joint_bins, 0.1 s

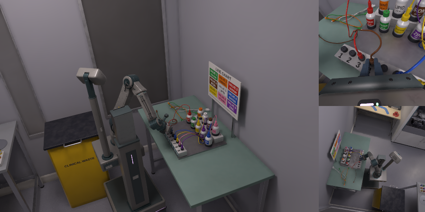R joints 96 21 -58 130 74 68 -136, -177 -343 88, 30 -64 -70, -91 -41 -1, 12. Torso joints 427. Base. Camera -1606 340 1295, 78 -34 -53, -44 -89 -9

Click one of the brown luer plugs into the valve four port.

128 128 128 128 128 128 129 1 128 128 128 128
